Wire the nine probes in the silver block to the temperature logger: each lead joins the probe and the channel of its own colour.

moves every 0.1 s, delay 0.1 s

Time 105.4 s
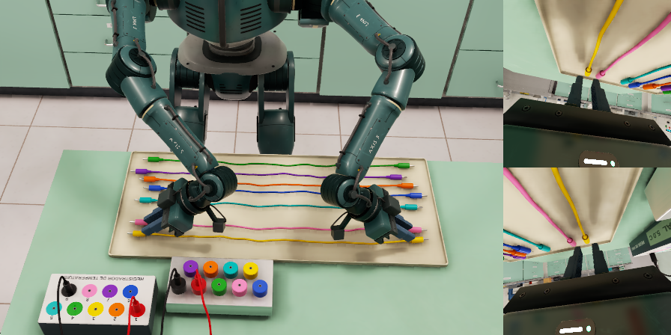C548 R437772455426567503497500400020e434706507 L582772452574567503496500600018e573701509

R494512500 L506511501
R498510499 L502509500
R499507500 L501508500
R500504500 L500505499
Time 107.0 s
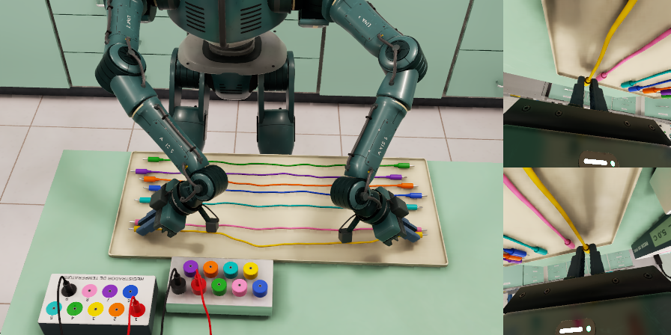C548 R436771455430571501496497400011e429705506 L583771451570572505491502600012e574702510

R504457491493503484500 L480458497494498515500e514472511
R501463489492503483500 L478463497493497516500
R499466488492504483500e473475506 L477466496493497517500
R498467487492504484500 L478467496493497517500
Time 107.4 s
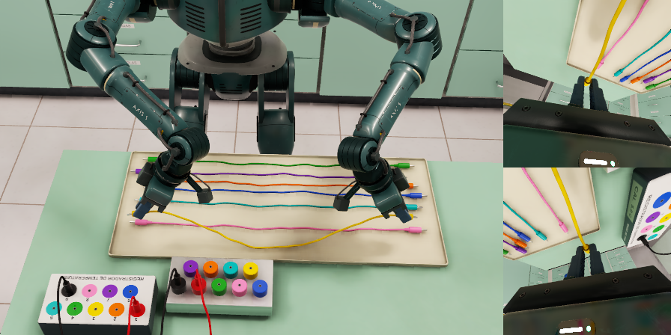C548 R437754451449586494490488401011e417691507 L574753450551586499487510599012e581691515

R498467486492504484500 L478468496493497516500
R498468486492505484500 L477469496494497516500
R496469486492505484500 L476470495494496516500
R495472485491506484500 L475472493493495516500
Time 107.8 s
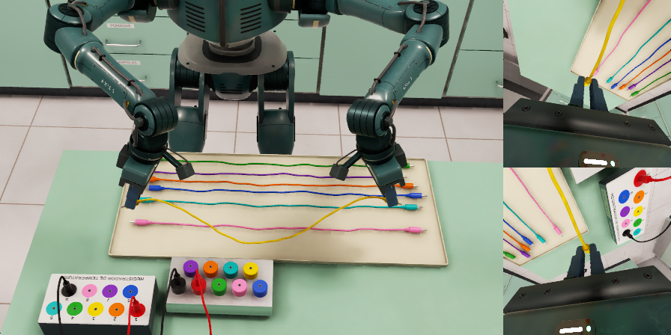C548 R436739445471595486479479404011e406683511 L564739449529595491479515597012e585686519

R493474484491507484500 L473474491493495516500
R491477483492508485500 L473477491493494515500e499493501
R489479482492508485500 L472480490493494515500e498494500
R488481482492509485500 L471482488493493515500
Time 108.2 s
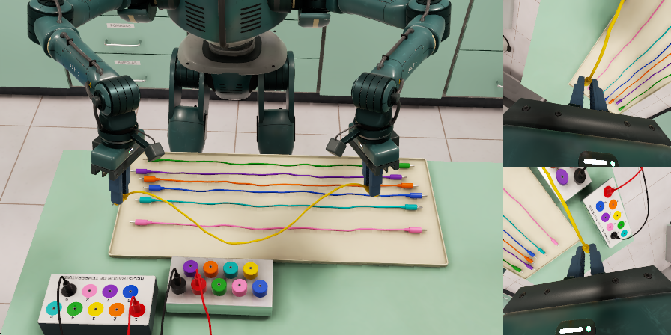C548 R433728438492597476463474411011e397681514 L552728445507598482467519592012e586684520

R486484481493510486500 L470485487493492514500
R484487480493511487500e489500505 L469487486494492513500
R482490480493512487500 L469490485494492513500
R481492479493512487500 L469492484494491513500
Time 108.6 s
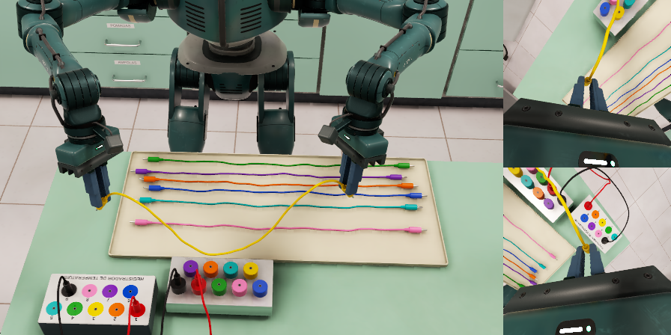C548 R426721430507593465444474421011e392681516 L539721439489596472452519586012e583683518

R480495479493512487500 L469494483494491513500
R479496478494513488500 L468496483494491513500
R479496478494514488500 L468497483494490512500e489502492
R481498479494514488500 L468497483495490512500e488500493
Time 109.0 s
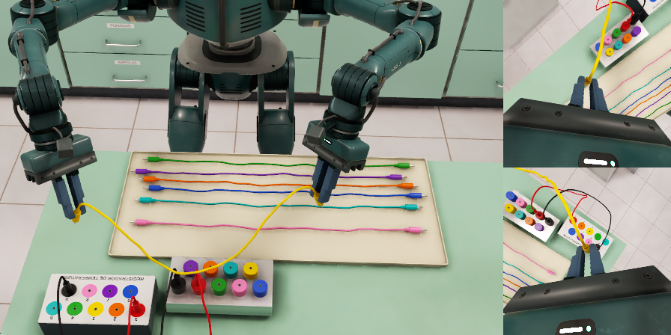C548 R417719421517587454426480436011e388684517 L525719432476589462437515576012e579685515

R483500480494514489500 L467499485495490512500
R486503481495514489500 L468502487495489512500
R492508482495515490500 L470505490495489511500
R499512484495516491500 L472510494496489509500
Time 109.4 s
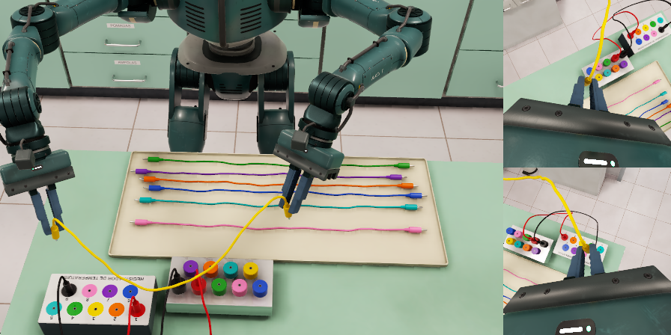C548 R410720412520580443411490455011e388688517 L511719425467581451424508564012e574686512

R511522488497516492500e502506497 L474517501497488507500
R522529491498516494500 L476523507498488506500
R525528495499514496500 L481522509498490505500
R520522497499511497500 L487518508499492503500
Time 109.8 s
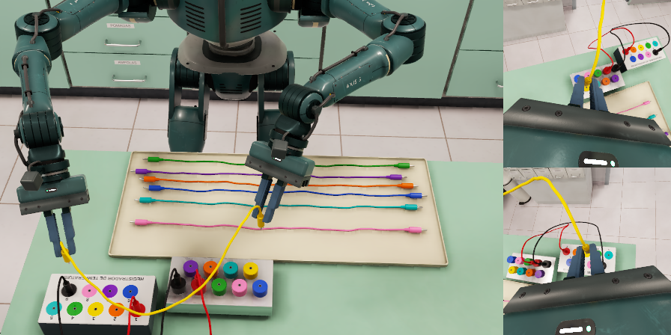C548 R416730407513575435403498478011e389691515 L499727426468575442413502550012e572688510

R511512499500506498500 L493510505500495502500
R503504500500502499500
hold
hold
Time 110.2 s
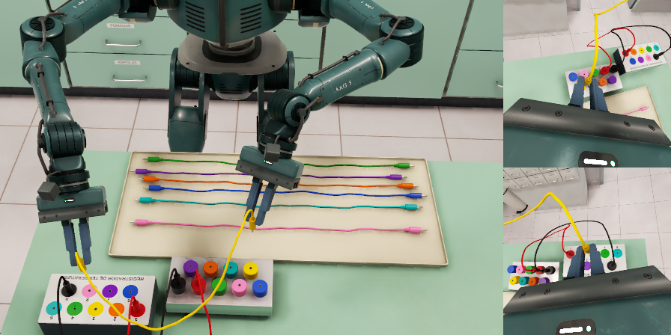C548 R420734407510574434401500485011e391693514 L497731428470574440410500544012e571690509

hold
hold
hold
L501500499
